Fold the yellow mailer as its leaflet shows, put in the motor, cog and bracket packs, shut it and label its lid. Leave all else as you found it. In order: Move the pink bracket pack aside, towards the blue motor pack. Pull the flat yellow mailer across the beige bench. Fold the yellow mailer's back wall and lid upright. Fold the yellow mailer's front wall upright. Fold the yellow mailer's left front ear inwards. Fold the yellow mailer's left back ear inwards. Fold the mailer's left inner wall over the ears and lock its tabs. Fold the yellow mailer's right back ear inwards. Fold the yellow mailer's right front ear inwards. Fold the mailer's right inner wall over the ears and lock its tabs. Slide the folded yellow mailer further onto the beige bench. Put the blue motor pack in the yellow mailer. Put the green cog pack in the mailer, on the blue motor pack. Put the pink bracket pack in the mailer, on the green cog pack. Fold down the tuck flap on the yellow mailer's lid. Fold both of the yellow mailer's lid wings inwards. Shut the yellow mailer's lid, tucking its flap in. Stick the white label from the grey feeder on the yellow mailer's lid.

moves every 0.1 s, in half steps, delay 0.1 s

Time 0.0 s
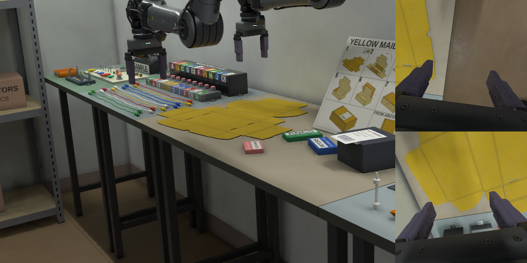C516 R543581765500600500412500453094e592523689 L456581695500600500412500452094e498535616

hold
R502500489501498501500 L489502498506504503500
R506502473503494503500 L473504494514510505500
R511508446504490504500 L450512487525518509500
R516510420506486505500 L424518483537528512500
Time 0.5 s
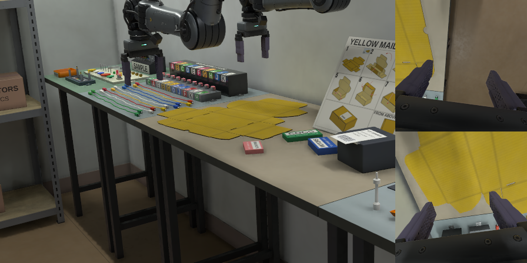C516 R543581761498600502414500450094e594526686 L451582695498600508409501457094e499535614

R521512403507482507500 L417516479543530515500
R522512396510480507500 L424514480538528515500
R522510396510480507500 L445512486527520511500
R520510394509478508500 L470506494516510506500
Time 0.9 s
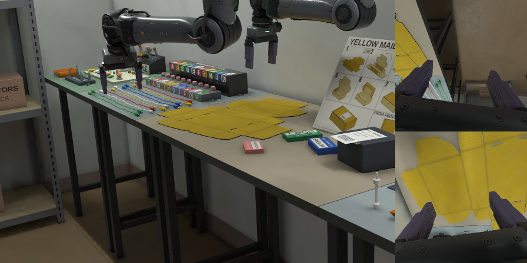C516 R548583739493599508421499438094e605537666 L434585691493593537402501478094e508537613

R520510397509478508500 L489504498
R520510400509480508500 L497500500501500501500
R516508420507484507500
R510506444504490504500
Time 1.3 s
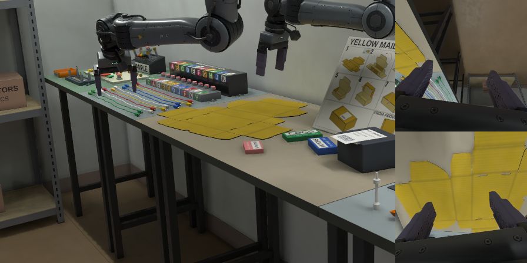C516 R552585719486598513431500427094e621541645 L432586690492591541402500481094e509536615

R504502471
R501502490501498501500
hold
hold
